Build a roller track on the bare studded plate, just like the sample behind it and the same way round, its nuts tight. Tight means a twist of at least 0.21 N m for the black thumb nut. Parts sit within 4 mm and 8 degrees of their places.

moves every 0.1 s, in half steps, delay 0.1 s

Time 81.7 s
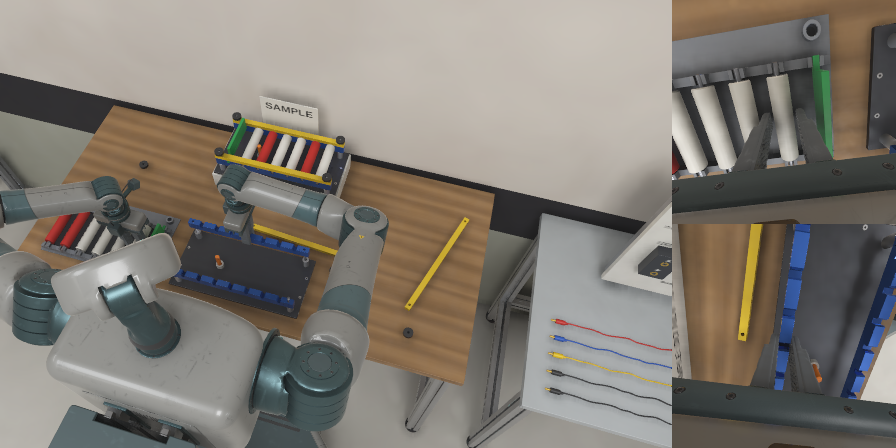C559 R437844447499600501471500404016e512770406 L355860450500600500596500471036e290757407

R502496496498502499500
hold
R501496498
R501494498500500500500
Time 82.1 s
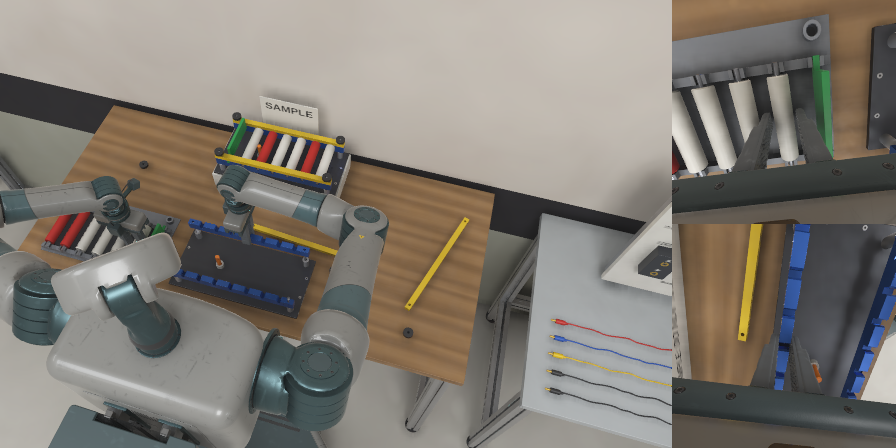C559 R437844447500600500471500404016e512770406 L355860450500600500596500471036e290757407

hold
hold
R503496499
hold
hold
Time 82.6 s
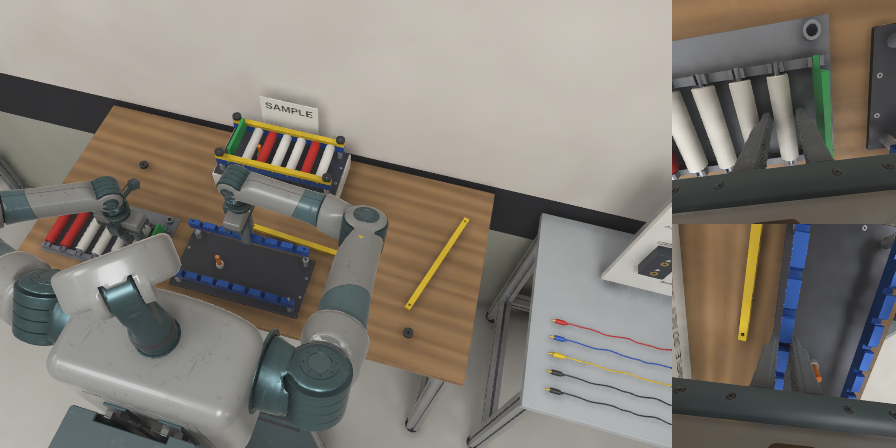C559 R437844447500600500471500404016e512770407 L355860450500600500596500471036e290757407

R501512498
R501530498
R502544496
R501542498
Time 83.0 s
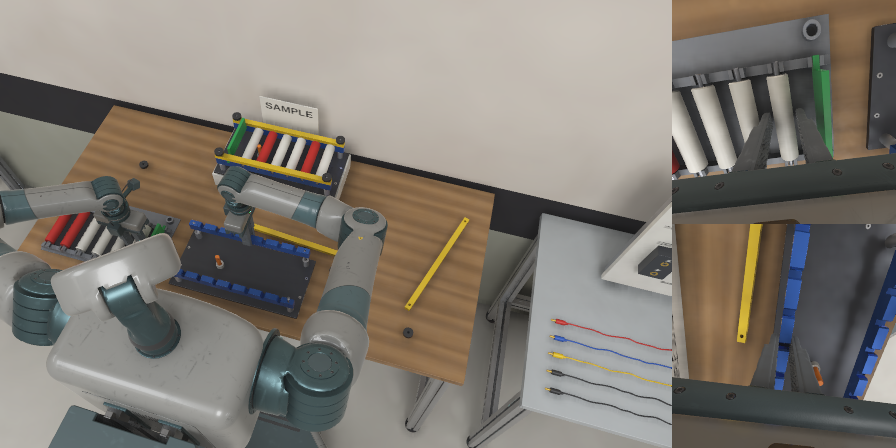C559 R437847447500600500471500404016e512771406 L355860450500600500596500471036e290757407

R501526498
hold
hold
hold
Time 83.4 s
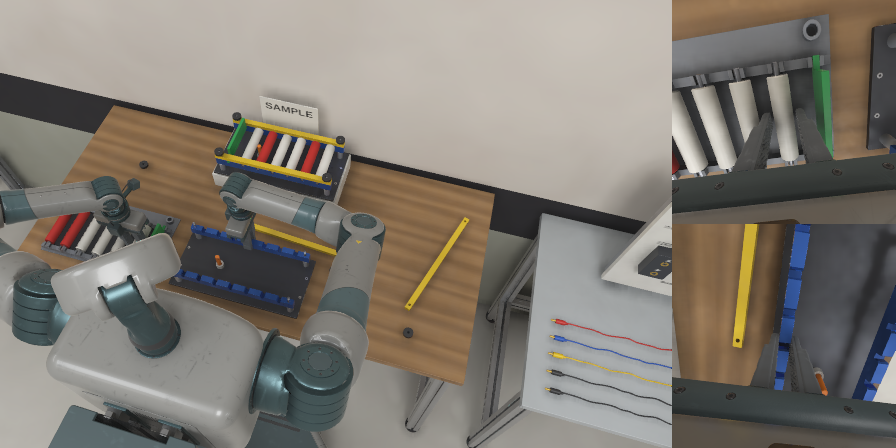C559 R437852447499600500471500404016e511774405 L355860450500600500596500471036e290757407

hold
R501498498500500500514
hold
hold
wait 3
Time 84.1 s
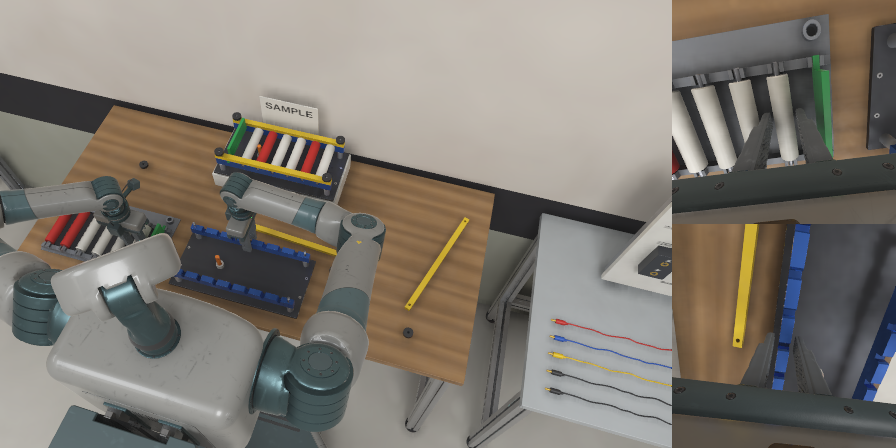C559 R437852447499600500471500404030e511774405 L355860450500600500596500471036e290757407

hold
hold
R502498496 L501498498500498500464
hold
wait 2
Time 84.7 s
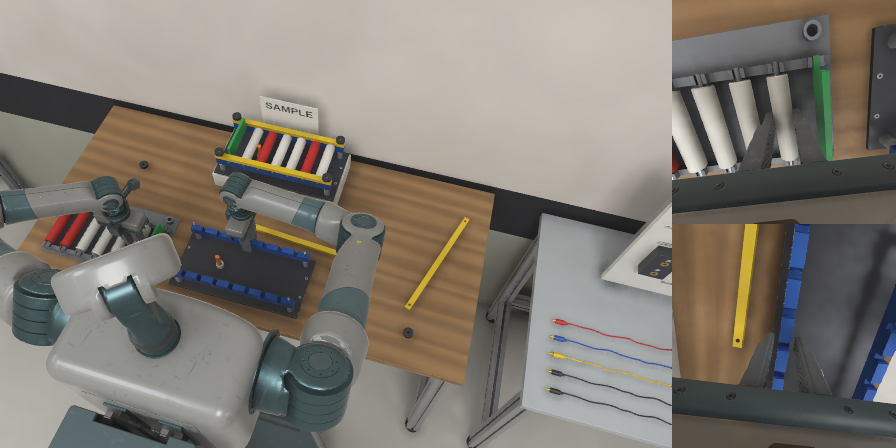C559 R437852447499600500471500404030e511774405 L355860450500600500596500472027e290757407

R501486498 L501484498
R501464498 L501462498
R514438494 L505432498
R539420486 L512404495e490462502
R571426476 L535394489e498464512
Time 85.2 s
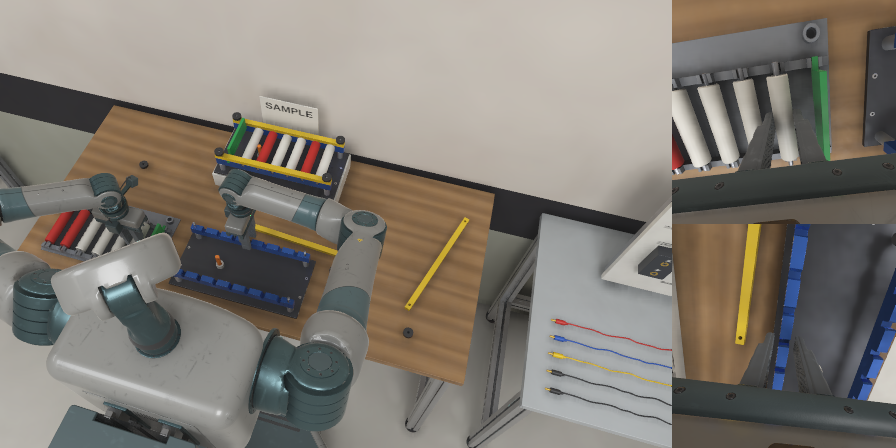C559 R437848447499600500471500404030e512772406 L355855450500600500596500472027e289755407

R601446469 L566404480
R620472463498500499500 L598432472
R630484461e615482456 L619462469
R632486462 L627482467
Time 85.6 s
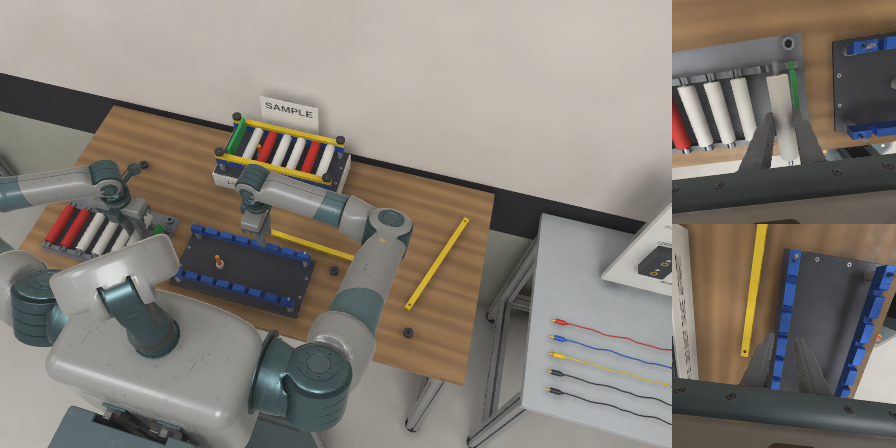C559 R452838443499600501471501404030e528767402 L364840448500600500596500472027e290751410

R631486460 L628490465
R631486460 L629492463
R629484459 L629492463
R631484460 L631494464
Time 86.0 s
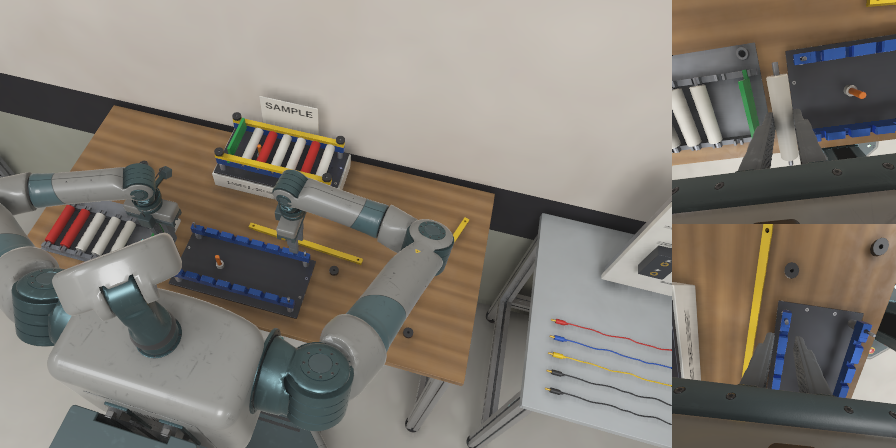C559 R474836436500600501471500404030e547764392 L385837442500600500596500472027e303760421

R631486460 L631494464e617544565
R631488460 L631494464e622540561
R630486461 L628492465e627536554
R630486461 L628492465e632536545
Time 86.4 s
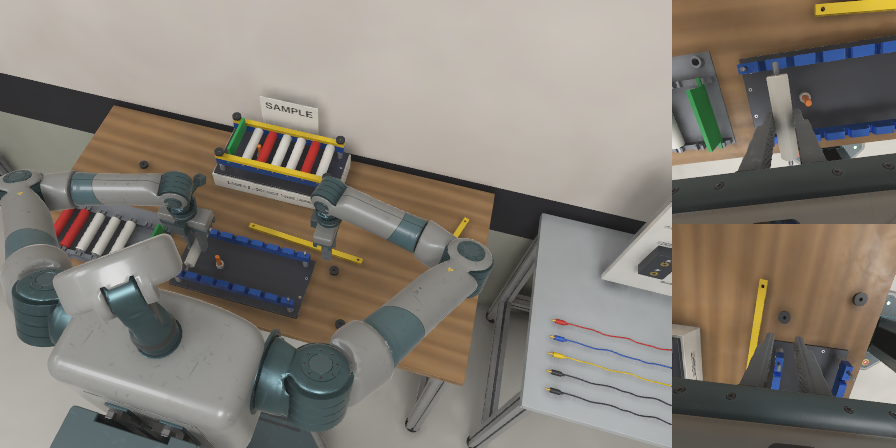C559 R496833429500600500471500404030e564760378 L407837436500600500596500472027e323768432

R630484461 L628492465e635532538
R628486460 L629492463e638528533
R628484460 L629494463
R627486460 L628494465
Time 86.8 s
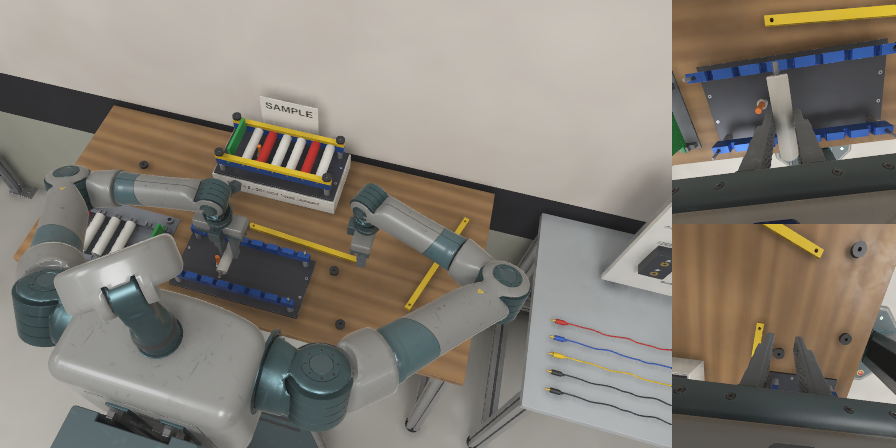C559 R518831423499600500471500404030e578755362 L429836430499600500596500472027e346774439

R623486462e547466414 L628494465
R604496468 L623496467
R575512478 L618500467
R541522485 L597514473
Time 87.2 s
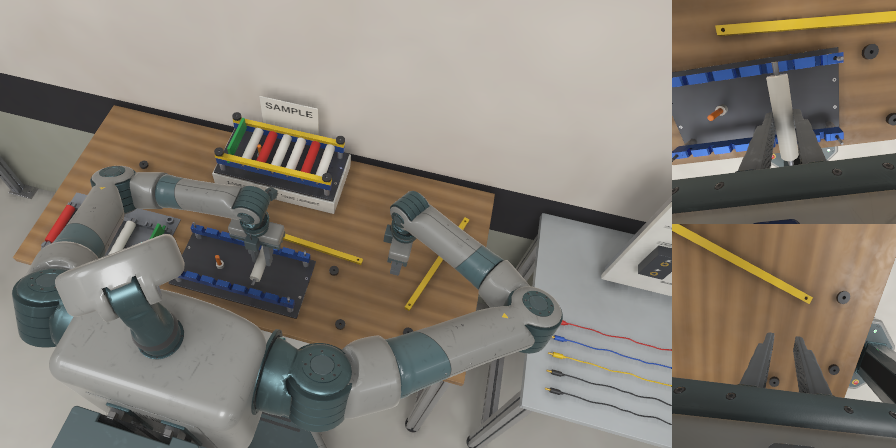C559 R540829416499600500471500404030e587750346 L452835424499600500596501472027e369777441

R515518492 L563530483
L530534491
hold
hold
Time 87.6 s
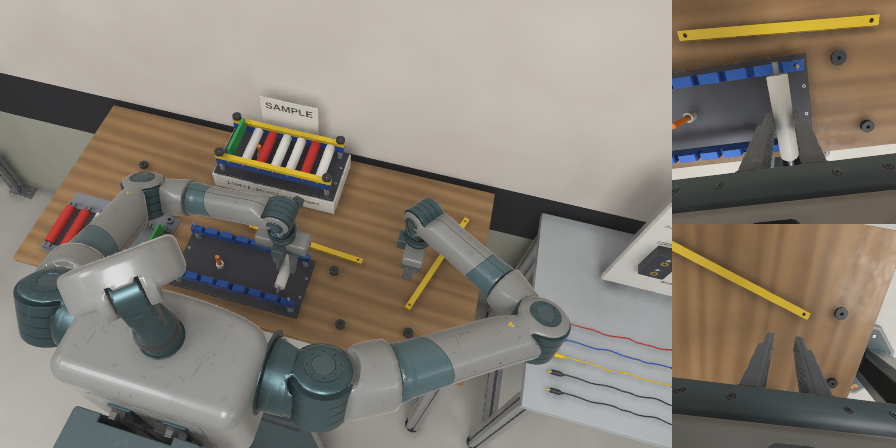C559 R545833415499600500471500404030e588750342 L465839420499600500596501472027e383781439

hold
hold
L498498499
hold
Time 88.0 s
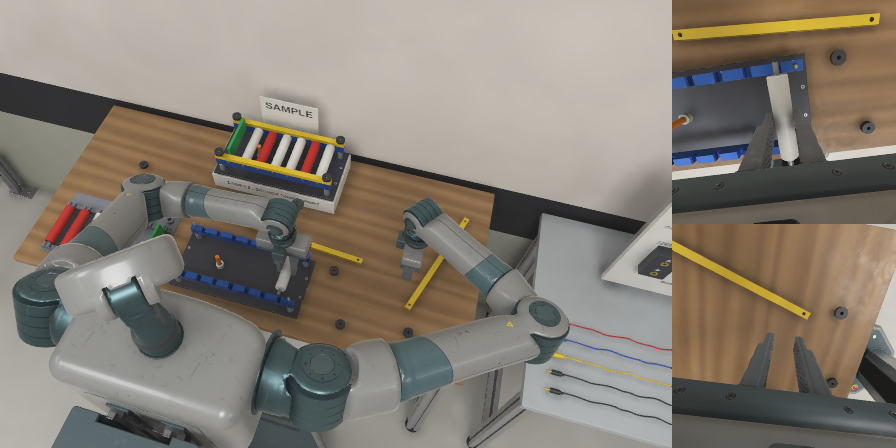C559 R545833415500600500471500404030e588750342 L465840420500600500596500472027e383781439

hold
R494496499 L494498499
R493496501 L494498499
hold
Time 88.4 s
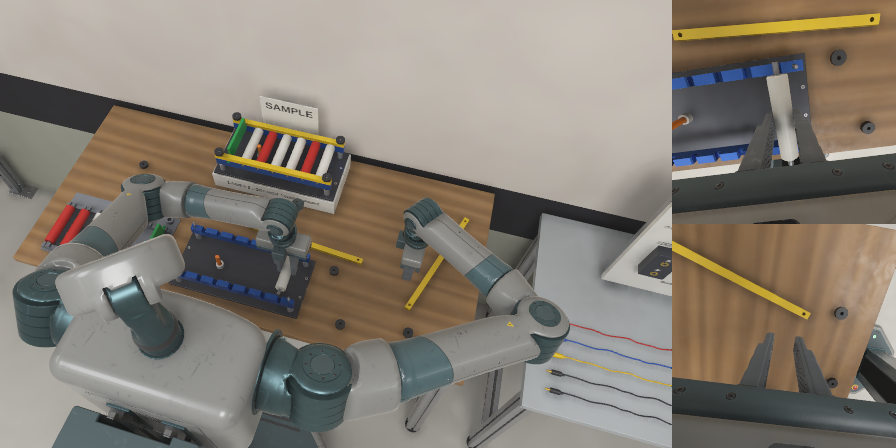C559 R545833415500600500471500404030e588750342 L465841420500600500596500472027e383781439

hold
hold
L497510496
L497522496
L497536496
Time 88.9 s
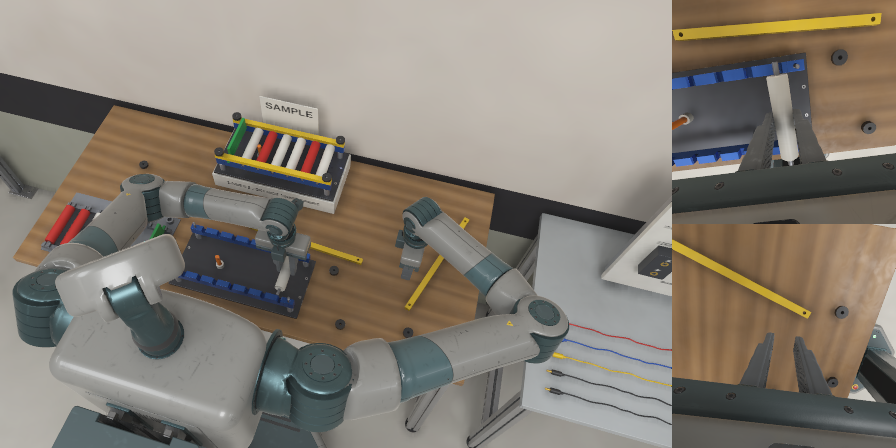C559 R545832415500600500471500404030e587750343 L465841420500600500596500472027e382781438

L499542497
L497544496
L499540497e499512493
L498526499
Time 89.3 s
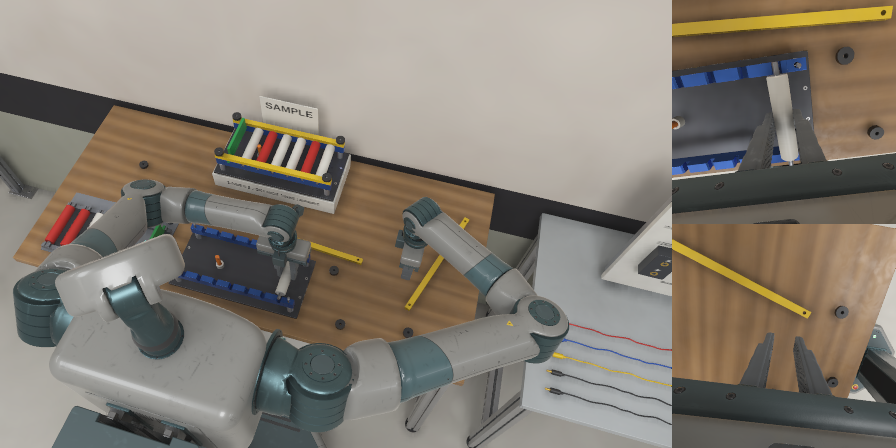C559 R545832415500600500471500404030e587750343 L465848420500600500596500472027e382785436

hold
hold
hold
L496500498500500500510
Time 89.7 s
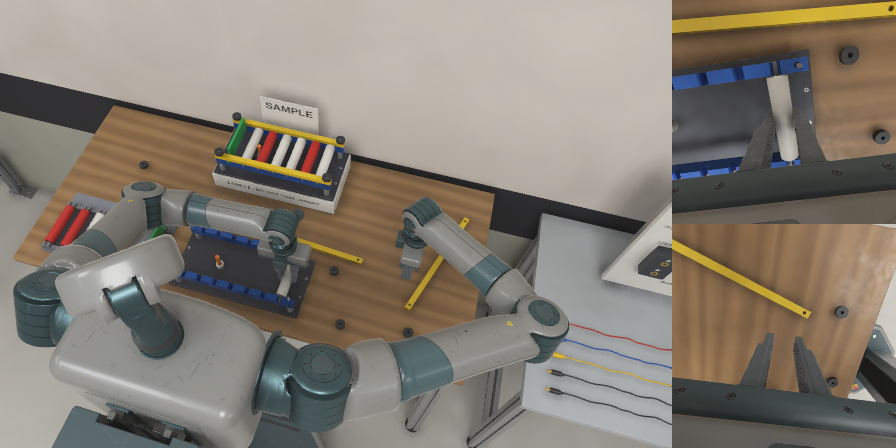C559 R545832415500600500471500404030e588750343 L465851420500600500596500472027e382785436

L496500498500500500506
hold
L498498499
hold
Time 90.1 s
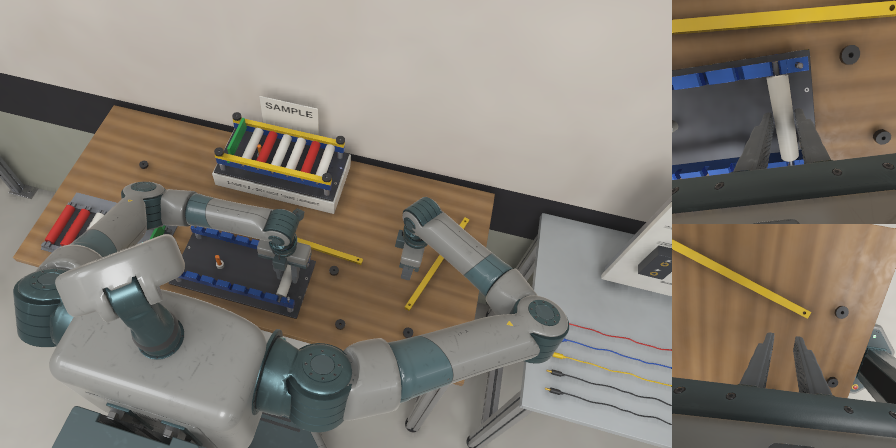C559 R545832415500600500471500404030e588750343 L465852420500600500596500472033e382786436

hold
L498484499
L498462499
L483436502
L457422509
L423432519
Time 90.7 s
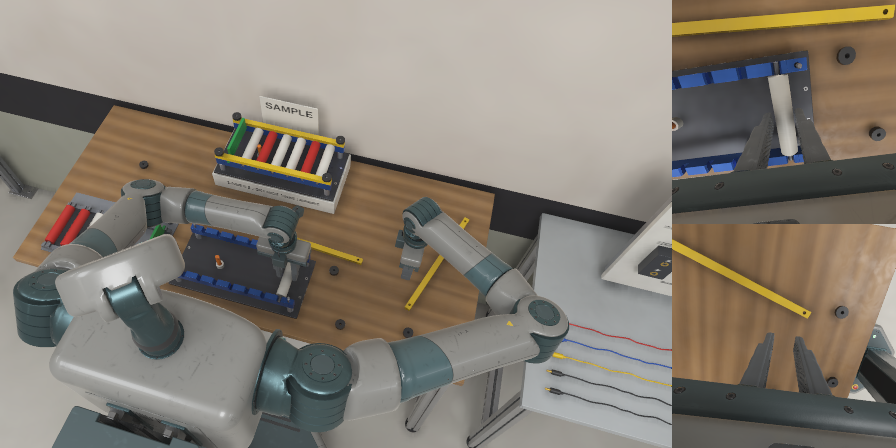C559 R545832415500600500471500404030e588750343 L465847420500600500596500472033e382784437

L391460527
L371486532
L363500535e362476496
L363504535
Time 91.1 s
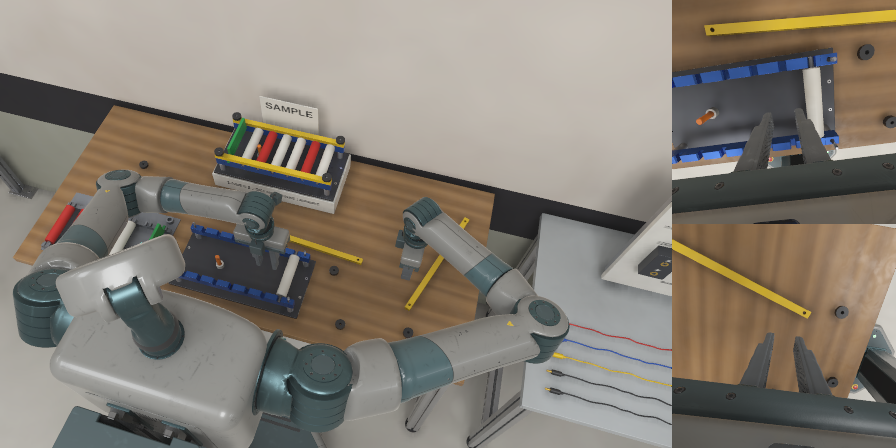C559 R545832415500600500471500404030e587750343 L449838424500600500596500472033e366779440

R499498497 L363504535
L363504535
L363504535
L361504534
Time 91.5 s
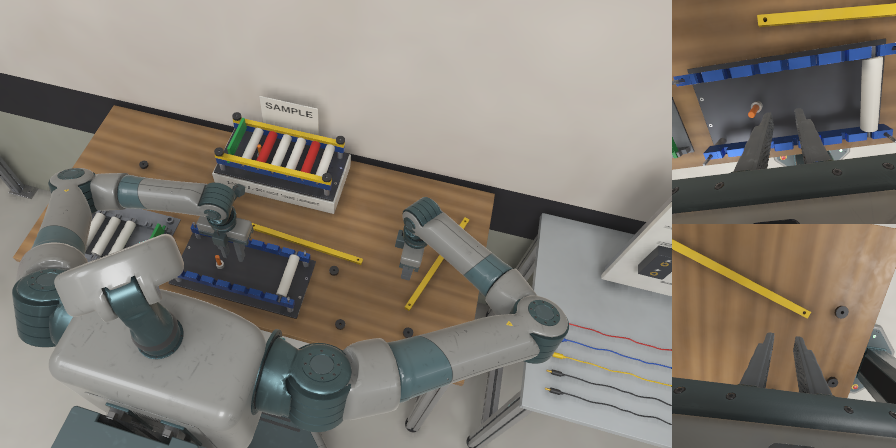C559 R545832415500600500471500404030e588750343 L426839431500600500596500472033e341774437

L361504534e369452453
L363502535
L363502535
L364502536
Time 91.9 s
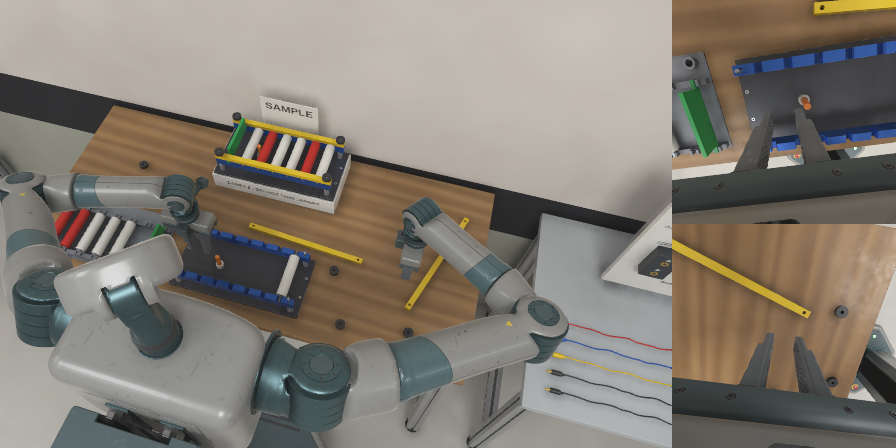C559 R545832415500600500471500404030e588750343 L403840438500600500596500472033e318767430

L363502535
L363504535502500501503
L363504535
L364504536
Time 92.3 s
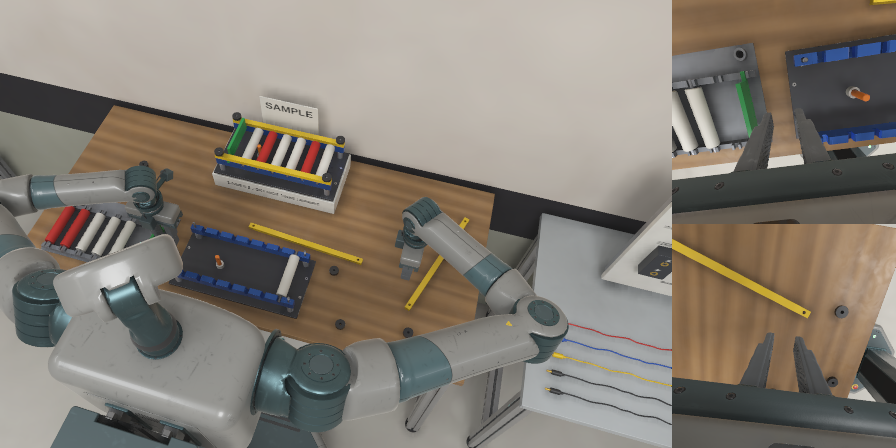C559 R545832415500600500471500404030e588750343 L379841444500600500596500472036e300758418

L364502536
L364502533
L363502535
L363502535
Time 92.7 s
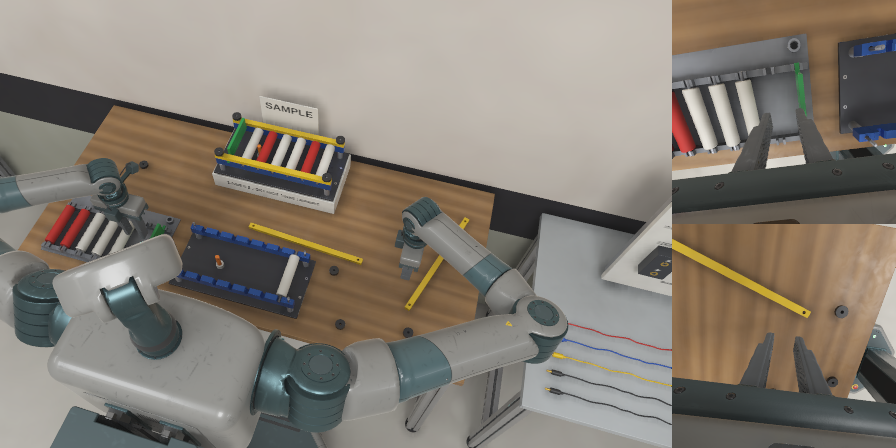C559 R544832415500600500471500404030e588750343 L356842451500600500596500471036e287750407

L364502536
L365502534
L364502536
L367506535
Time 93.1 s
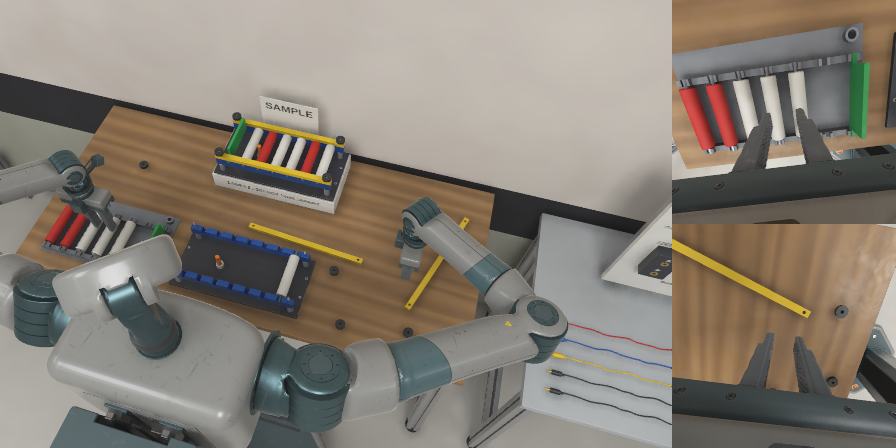C559 R544832415500600500471500404030e588750343 L333842457500600500596500471036e280743398

L371510532
L394520526
L428532517e503504506
L464536508
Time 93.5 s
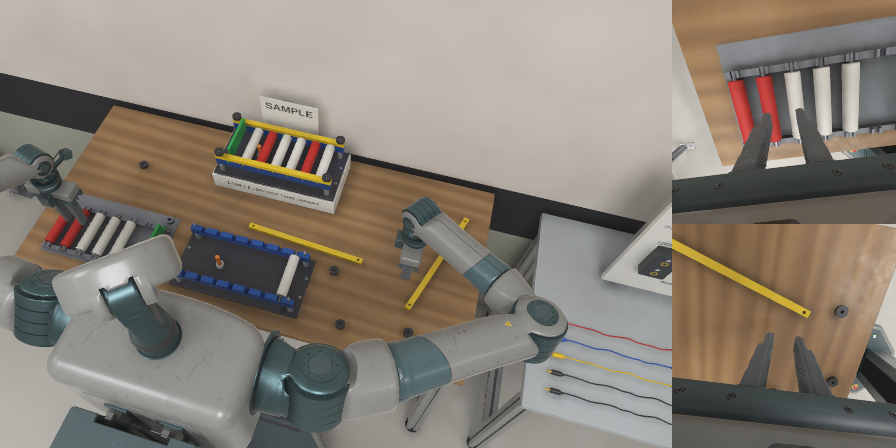C559 R544832415500600500471500404030e587750343 L311844464500600500596500472036e278740394

L487524503
hold
hold
hold
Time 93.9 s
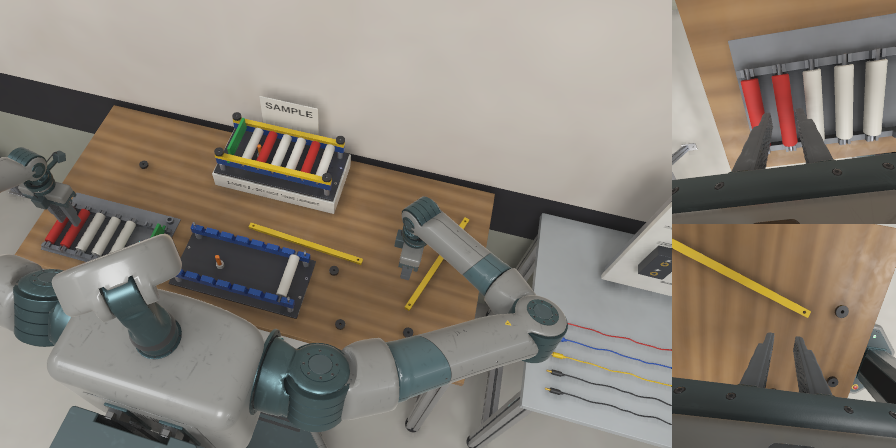C559 R544832415500600500471500404030e587750343 L306849465500600500596500472036e278741395

hold
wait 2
L505496498
hold
hold
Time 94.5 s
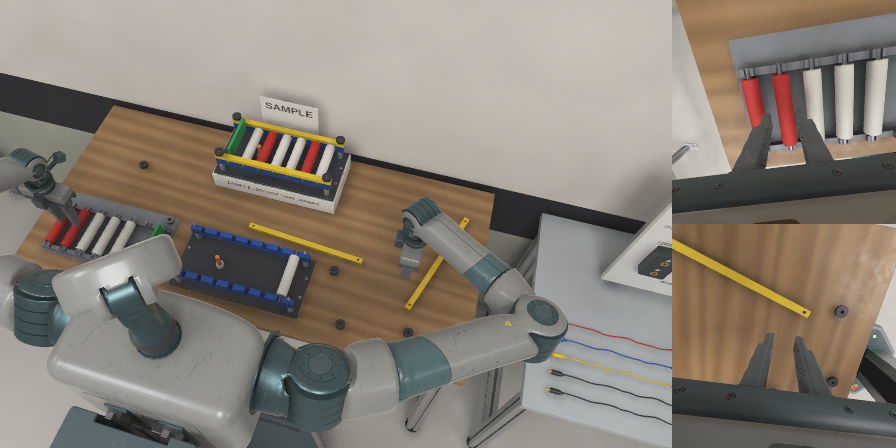C559 R544832415500600500471500404030e587750343 L306849465500600501596500472036e278741395

hold
L502520496500502500500
L500542496
L501558494
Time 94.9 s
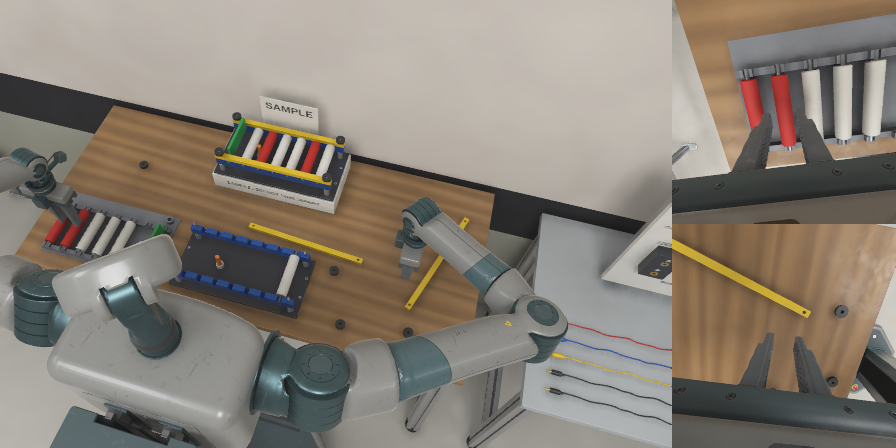C559 R544832415500600500471500404030e587750343 L307850465500600501596500471036e278741395

L501554498500500500500
L501536498
L501516498
hold
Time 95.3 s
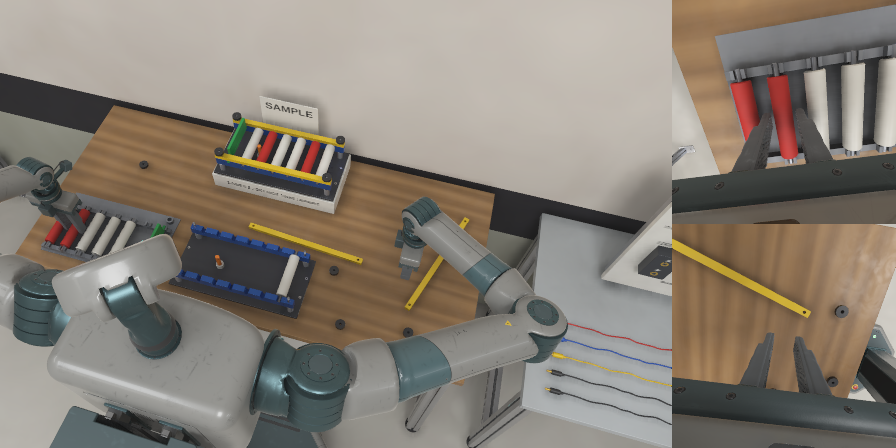C559 R544832415500600500471500404030e587750343 L307859465500600500596500471036e280746398

hold
hold
L501498498500500500464
hold
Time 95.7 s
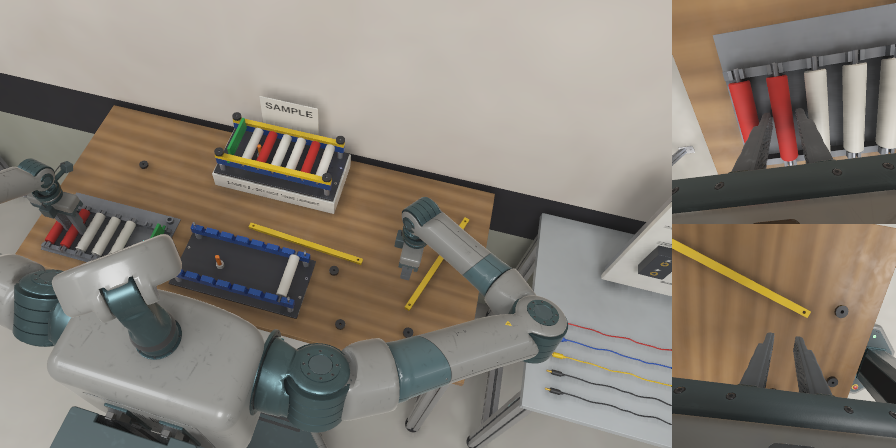C559 R544832415500600500471500404030e587750343 L307860465500600500596500471036e281746398

L501498498
hold
L501494498
L501474498
L503448499
L512416495
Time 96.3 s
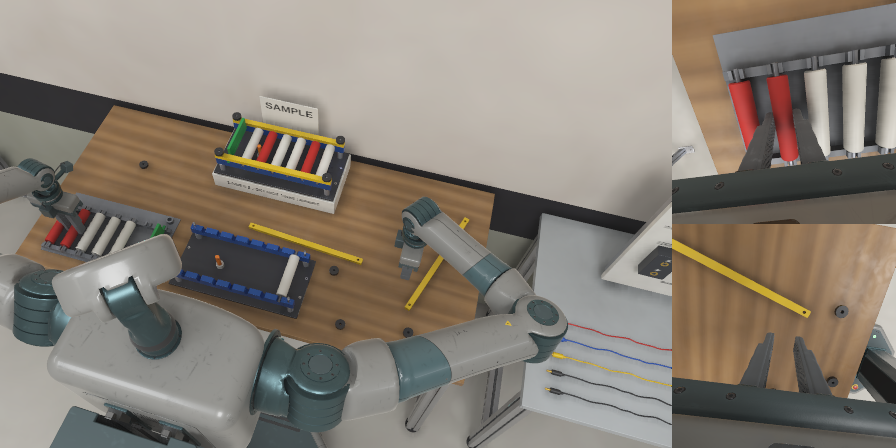C559 R544832415500600500471500404030e587750343 L307859465500600500596500471027e280746397

L528398490
L562406480
L593430472
L618462467
